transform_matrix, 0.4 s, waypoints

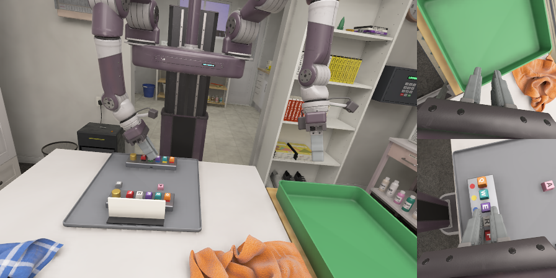R 294 -101 51, 0 54 -84, 100 1 1, 17. L 477 382 185, 37 16 -92, 81 -54 23, 21. Base. Camera 1004 2 433, -91 11 -39, 7 99 13
right matrix: -0.008 1.000 0.002 0.294 0.839 0.005 0.544 -0.101 0.544 0.005 -0.839 0.051; gripper: 0.017
left matrix: 0.460 0.809 0.366 0.477 0.825 -0.542 0.161 0.382 0.329 0.228 -0.917 0.185; gripper: 0.021
base: 0.000 0.000 0.000

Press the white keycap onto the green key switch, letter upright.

right matrix: -0.006 1.000 0.001 0.294 0.841 0.005 0.540 -0.101 0.540 0.005 -0.841 0.042; gripper: 0.000
left matrix: 0.460 0.809 0.366 0.477 0.825 -0.542 0.162 0.382 0.329 0.227 -0.917 0.184
